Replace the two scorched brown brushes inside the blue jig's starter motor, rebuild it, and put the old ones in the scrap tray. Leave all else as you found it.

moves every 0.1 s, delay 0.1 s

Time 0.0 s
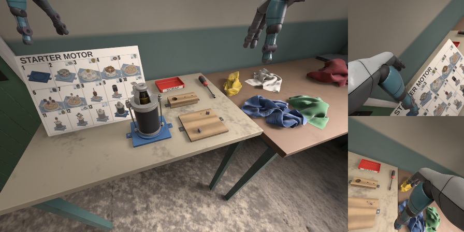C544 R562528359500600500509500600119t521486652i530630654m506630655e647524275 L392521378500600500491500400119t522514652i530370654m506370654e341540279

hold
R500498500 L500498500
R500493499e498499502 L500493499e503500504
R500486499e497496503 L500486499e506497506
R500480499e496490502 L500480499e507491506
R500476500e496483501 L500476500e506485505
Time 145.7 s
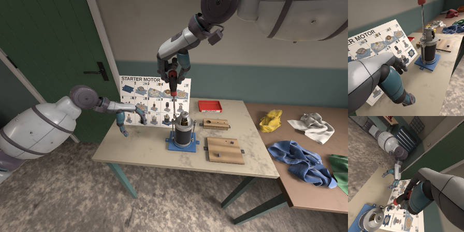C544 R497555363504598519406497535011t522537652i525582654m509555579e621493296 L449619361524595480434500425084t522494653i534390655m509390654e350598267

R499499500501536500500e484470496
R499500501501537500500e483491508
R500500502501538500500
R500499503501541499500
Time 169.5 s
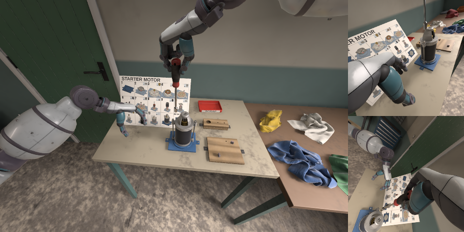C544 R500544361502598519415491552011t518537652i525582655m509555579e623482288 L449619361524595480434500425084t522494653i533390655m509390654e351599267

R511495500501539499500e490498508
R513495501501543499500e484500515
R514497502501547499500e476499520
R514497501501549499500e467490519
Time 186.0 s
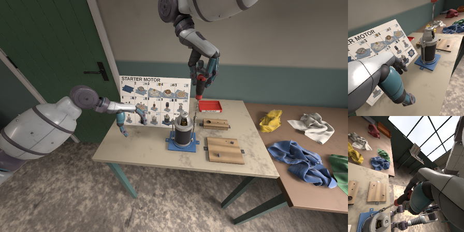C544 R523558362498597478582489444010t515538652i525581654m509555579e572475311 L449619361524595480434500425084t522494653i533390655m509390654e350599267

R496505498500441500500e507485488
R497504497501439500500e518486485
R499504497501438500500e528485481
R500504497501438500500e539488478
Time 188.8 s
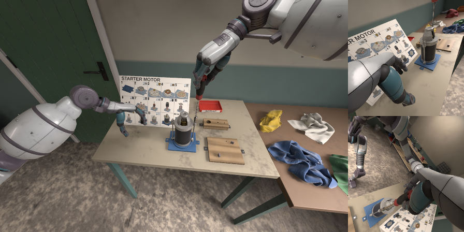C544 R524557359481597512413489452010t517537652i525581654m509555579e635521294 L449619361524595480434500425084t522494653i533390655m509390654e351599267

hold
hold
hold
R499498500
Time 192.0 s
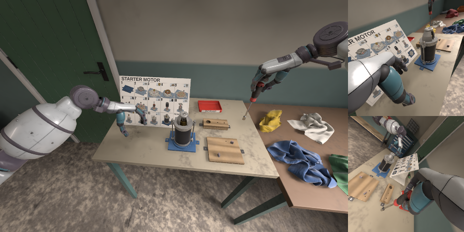C544 R600580387492599510403490523011t517537652i525581654m509555579e653531272 L449619361523595480434500425084t522494653i533390655m509390654e350599268

R521532525476505500500
R521531525477505500500e461509553
R517525519482504500500e464507545
R512517512487503499500
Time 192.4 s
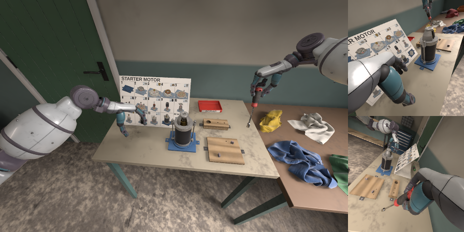C544 R607592394491598482405496530010t516537652i525581654m509555579e643534287 L449619361523595480434500425084t522494653i533390655m509390654e350599267

R506507506493501499500
hold
hold
hold
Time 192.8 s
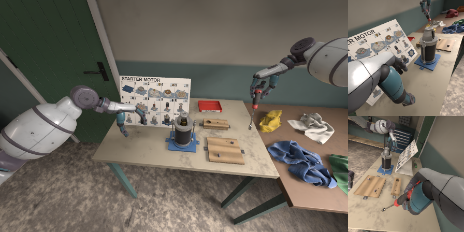C544 R610595396491596474405499532010t516537652i525581654m509555579e635536296 L449619361524595480434500425084t522494653i533390655m509390654e351599267

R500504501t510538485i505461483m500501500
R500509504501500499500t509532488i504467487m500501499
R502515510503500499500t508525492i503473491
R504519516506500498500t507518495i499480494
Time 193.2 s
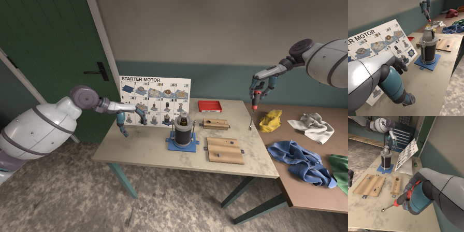C544 R610598397492596475405500532010t516538652i532580655m509556578e634537297 L449619361524595480434500425084t522494653i533390655m509390654e351599267

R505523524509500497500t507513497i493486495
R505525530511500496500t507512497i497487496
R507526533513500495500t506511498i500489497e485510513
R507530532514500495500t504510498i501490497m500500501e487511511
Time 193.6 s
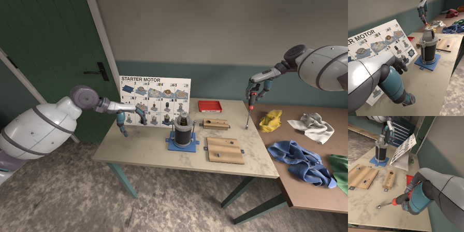C544 R612606408495599487405500532013t519536652i523582655m509556578e629542301 L449619361523595480434500425084t522494653i533390655m509390654e351599268

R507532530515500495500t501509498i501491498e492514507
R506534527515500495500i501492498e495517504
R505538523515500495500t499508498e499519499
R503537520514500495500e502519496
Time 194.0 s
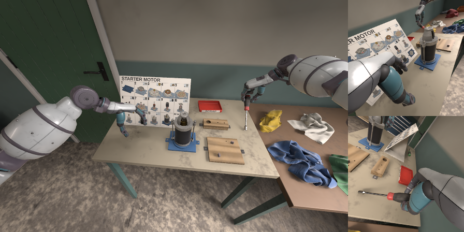C544 R615620421502600506405500532014t520535653i523582655m509556578e624547305 L449619361523595480434500425084t522494653i533390655m509390654e351599267

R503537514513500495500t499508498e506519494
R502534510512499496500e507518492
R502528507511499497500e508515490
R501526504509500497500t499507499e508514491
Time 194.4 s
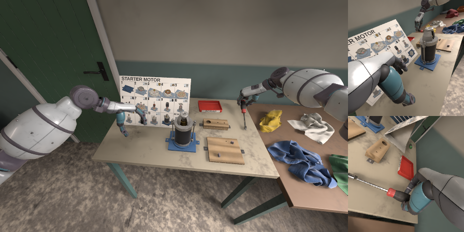C544 R617634427507597522405500532014t519535652i523582655m509556579e625555304 L449619361524595480434500425084t522494653i533390655m509390654e351599267

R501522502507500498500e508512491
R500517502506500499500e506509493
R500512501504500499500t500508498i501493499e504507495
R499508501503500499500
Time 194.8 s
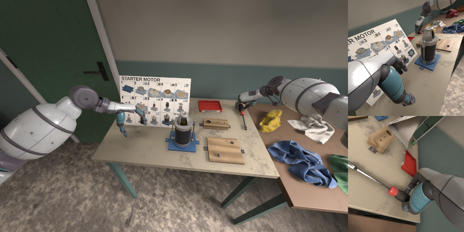C544 R617643429510594531405500532014t517534653i523582654m509556579e627561301 L449619361524595480434500425084t522494653i533390655m509390654e350599267

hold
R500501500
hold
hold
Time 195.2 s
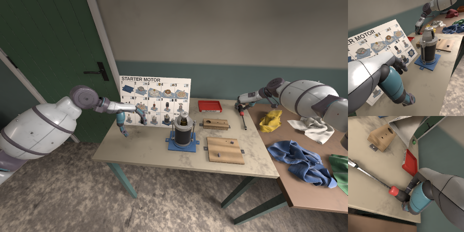C544 R617644429511594532405500532014t517535652i523582655m509556579e628561300 L449619361524595480434500425084t522494653i533390655m509390654e351599267

Rt501505499i501494499 L504499501498498497500t500502500i500498500m500498500
R500500500t500502500i500498500 L508499501497496493500t500505500i500495500m500495500
R500496500t500499500i500501500 L515498501495493488500t500509500i500492500m500492500
R500489500 L521497501492489483500t500511500i500490500m500490500
R500478499t500499500i500501500 L526496502490486478500t500511500i500489500m500489500
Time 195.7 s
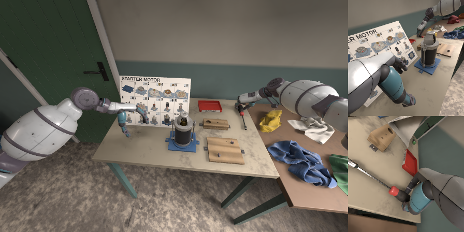C544 R617643429511594532405500532016t517534653i523584655m509556579e628560300 L454618361536590477440504420097t521501653i534383655m509383654e353604265

R498470496499501500500t500499500i500501500 L528497501490485476500t500510498i500490499m500489500
R493468488498503502500t500497500i499503500e519477486 L529497500490485475500t500507498i500493499m500492500
R486472478496506504500t502493500i499506499m500499504e525475479 L530497500490485475500t500504499
R481480466493509506500t503490500i499508499m500498509e530477471 L531497500490485475500
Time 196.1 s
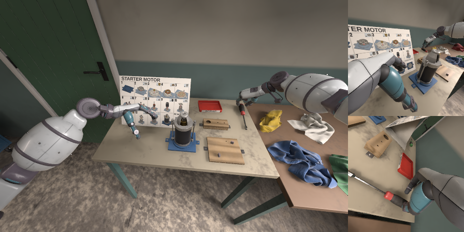C544 R615631426510595531406499535019t516532653i522586655m509556579e636552294 L467616361568569476460508409119t521513652i534370654m509371655e360616258

R476488458491512507500t503492501i499506500m500498509e530480469 L531498499490485476500
R472493454491513508500t503496500m500499509e529482466 L530498499490486477500
R471493452491513509500e526483467 L527497499491487479500
R471495451490512509500m500500504e522485469 L521499499493490484500
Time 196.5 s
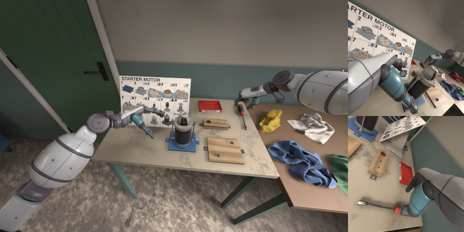C544 R604626408505598518414495550030t520523653i521593655m509554590e648544281 L480613362591539484481504402119t521514652i534370654m509370655e371630249

R472494452490513509500e519486472 L514499499496494489500
R471494453490513509500e517485472 L506500500498497495500
R471495452490513509500e516487472 L502501500
R471493452490512509500e514489474
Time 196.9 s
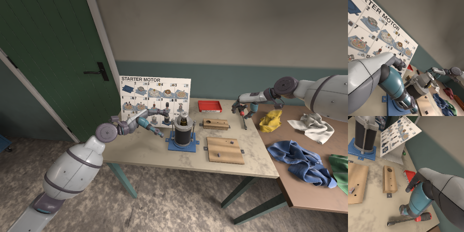C544 R594625390497600506423494564030t521523653i521593655m509554592e653539272 L485613362596526489489500401119t521514652i534370654m509370655e376635246

R472495452490512508500e513490474
R472495452490513508500e512491474
R472494453490513508500e511491474
R473495454491512508500e510494475
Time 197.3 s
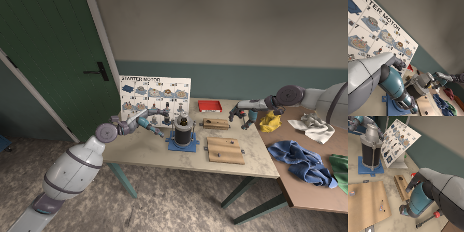C544 R581622370486599495437495577030t521523653i521593655m509554592e659534260 L485612362596526490489500401119t521514652i534370654m509370655e376635246

R475496457491511508500e508496478
R481497468493509506500
R488497480495506504500
R494500490
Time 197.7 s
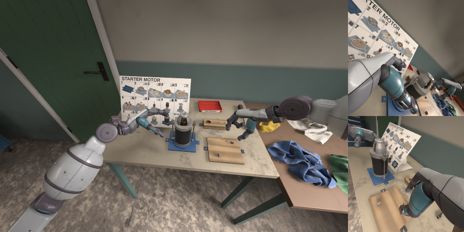C544 R571620352474596486451499587030t521523653i521593655m509554592e663532251 L485612362596526490489500401119t521514652i534370654m509370655e376635246

hold
hold
hold
hold
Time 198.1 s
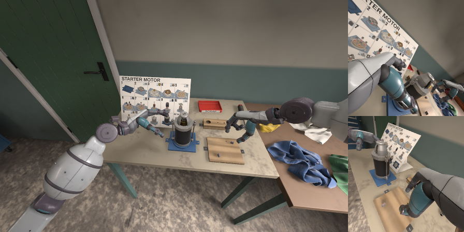C544 R570620350473595485452500588030t521523653i521593655m509554592e663532250 L485613362596526490489500401119t521514652i534370654m509370655e376635246

Rt500495501i501506501m499501505
Rt500485502i501517501m498507527
Rt500473501i508528500m497535553
Rt501470498i507525499m500562553
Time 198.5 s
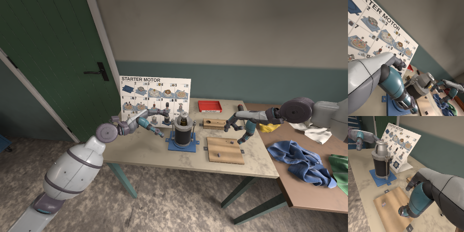C544 R570620350473595485452500588057t521509655i524611656m507561623e663532250 L485613362596526490489500401119t521514652i534370654m509370655e376635246

Rt501477497i507517498m502562532
Ri506509498m502543509
Rm502521500
hold
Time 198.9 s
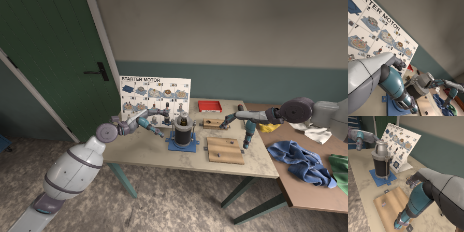C544 R570620350473595485452500587119t522486652i533629654m509627655e663532250 L485613362596526490489500401119t521514652i534370654m509370655e376635246

hold
Rm500501500 L506502500t500498501i500504501m500502500
L513505500500499500500t500499500i500503501m500501500
L524509500t500488503i500507502m500506501
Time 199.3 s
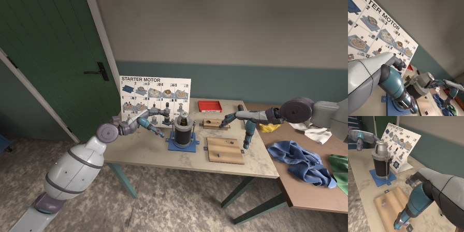C544 R570620350473595485452500588119t522486652i534629654m509630654e663532250 L487613362596526490490500401119t521513652i534373654m509371654e377636247

L533512500500498499500t500498501i500502500m500501500
L537513499t500496501i500504500m500504500
L536513498t500498499i500502499m500504499
L530510498t500497500i500504500
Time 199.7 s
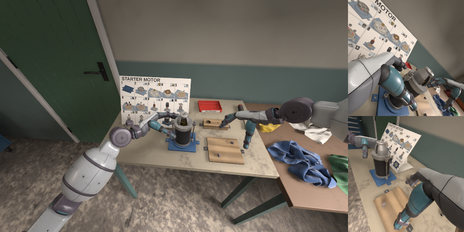C544 R570620350473595485452500588119t522486652i534629654m509630654e663532250 L501618362596525492491500400109t521507654i534378655m509376655e387642248

L524508499500499501500i500503500m500505500
L516505499i500501500m500502500
L510502499t500486502i500507501m500508501
L505501499t500499500i500500499m500501500
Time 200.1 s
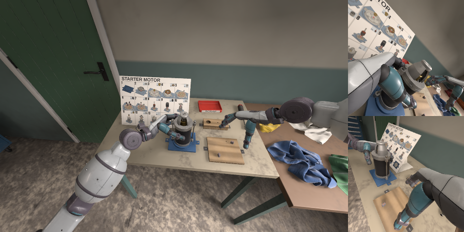C544 R570620350473595485452500587119t522486652i534629654m509630654e663532250 L509621361596526492492500400101t521503654i533382655m509381654e393645248

L502501500t500495500i500502500m500503500
Lt500505499i500497500m500497500
Lt500503499i500502500m500502500
Lt500500499i500504500m500505500
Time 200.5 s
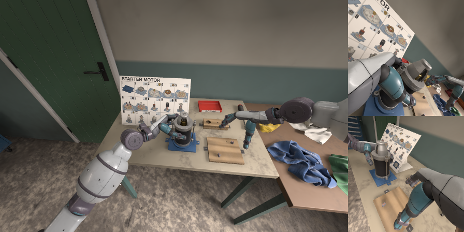C544 R570620350473595485452500588119t522486652i534629654m509630654e663532250 L509621361596526492492500400098t521500654i534382655m509382655e394645248

Lt500497500i500503500m500505500
Lt500496500i500504500m500505500
Lt500495500i500504500m500505500
Lm500505500
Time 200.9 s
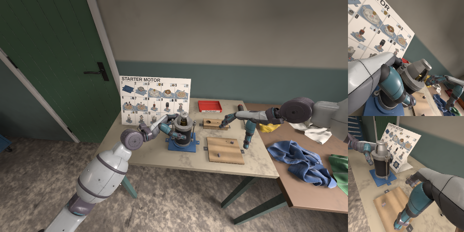C544 R570620350473595485452500588119t522486652i534629654m509630654e663532250 L509621361596526492492500400088t522497653i533388655m509389655e394645248

Lt500496500i500504500m500505500
Lt500496500i500504500m500499500
Lt500496500i500504500m500499500
Lt500496500i500499500
Lt500485500i500507500m500509499
Lt502468497i499516499m500517497
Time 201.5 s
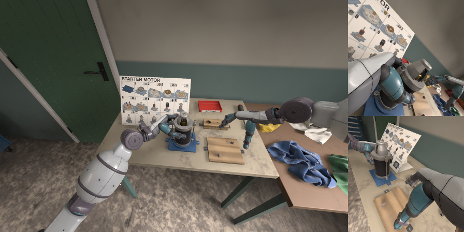C544 R570620350473595485452500588119t522486652i534629654m509630654e663532250 L509621361596526492492500400080t521492653i534391655m509390655e394645249

Lt503454492i498525498m500524496
hold
Lt503453491i498525498m499525496
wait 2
L499498500
L499496500499499500500
L499492500498499501500
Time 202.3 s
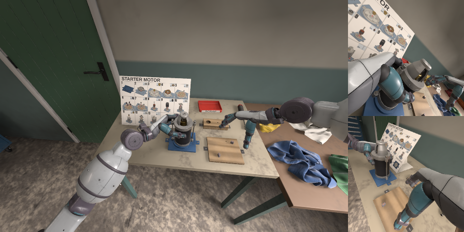C544 R570620350473595485452500588119t522486652i534629654m509630654e663532250 L509621361596526492492500400077t521490654i533393655m509392654e394645249

L499487500497499502500
L499484500497498502500
L499482500497498501500
L499484499498498501500
